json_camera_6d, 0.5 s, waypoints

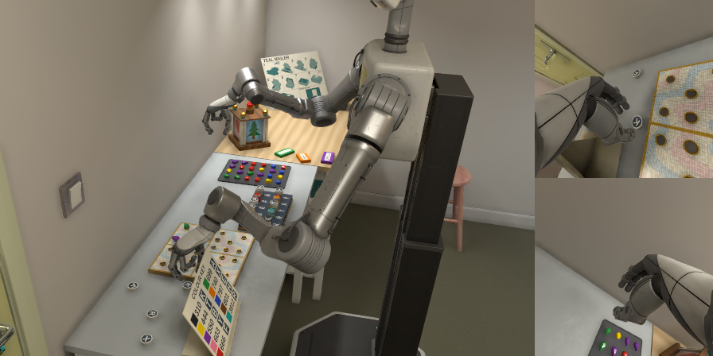R -190 -179 1884, -5 88 47, -98 -13 14, 39, tips 14 23 134, 25 78 135, 7 78 136, -11 44 71. L -229 273 1442, 0 93 37, 87 -18 46, 40, tips 14 -23 134, 26 -79 135, 7 -79 136, -11 -44 71. Base. Camera 990, 4 -88 -47
{"right": {"position": [-0.190, -0.179, 1.884], "rotation": [-0.186, 0.456, -0.870, -0.982, -0.127, 0.143], "gripper": 0.039, "thumb": [0.014, 0.023, 0.134], "index": [0.025, 0.078, 0.135], "middle": [0.007, 0.078, 0.136], "ring": [-0.011, 0.044, 0.071]}, "left": {"position": [-0.229, 0.273, 1.442], "rotation": [-0.495, -0.320, 0.808, 0.869, -0.177, 0.462], "gripper": 0.040, "thumb": [0.014, -0.023, 0.134], "index": [0.026, -0.079, 0.135], "middle": [0.007, -0.079, 0.136], "ring": [-0.011, -0.044, 0.071]}, "base": [0.000, 0.000, 0.000]}

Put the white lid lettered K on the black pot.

{"right": {"position": [-0.189, -0.179, 1.886], "rotation": [-0.186, 0.457, -0.870, -0.982, -0.127, 0.143], "gripper": 0.039, "thumb": [0.014, 0.023, 0.134], "index": [0.025, 0.078, 0.135], "middle": [0.007, 0.079, 0.136], "ring": [-0.011, 0.044, 0.071]}, "left": {"position": [-0.230, 0.276, 1.441], "rotation": [-0.494, -0.320, 0.808, 0.870, -0.174, 0.462], "gripper": 0.040, "thumb": [0.014, -0.023, 0.134], "index": [0.026, -0.079, 0.135], "middle": [0.007, -0.079, 0.136], "ring": [-0.011, -0.044, 0.070]}, "base": [0.000, 0.000, 0.000]}
